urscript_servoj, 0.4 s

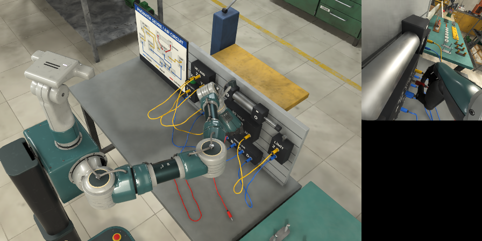R joints 90 22 -95 76 57 -103 151, 673 -124 201, 37 6 -93, -3 -100 -8, 0, tips 19 36 106, 19 56 108, 6 45 63, -10 43 55, -22 42 51. Torso joints 692. Base. Camera -71 -716 1277, 41 53 -74, 79 -61 0
servoj([1.5716, 0.3854, -1.6527, 1.3268, 0.9922, -1.7936, 2.6361])
rq_move(255)
set_thumb([0.019, 0.036, 0.106])
set_index([0.019, 0.056, 0.108])
set_middle([0.006, 0.045, 0.063])
set_ring([-0.010, 0.043, 0.055])
set_little([-0.022, 0.042, 0.051])
set_torso([0.692])
set_base([0.000, 0.000, 0.0000])

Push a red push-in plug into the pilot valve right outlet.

servoj([1.5742, 0.3755, -1.6500, 1.3037, 0.9919, -1.7896, 2.6217])
set_thumb([0.020, 0.043, 0.103])
set_index([0.020, 0.047, 0.102])
set_middle([0.006, 0.045, 0.062])
set_ring([-0.010, 0.044, 0.055])
set_base([0.000, 0.000, -0.0003])
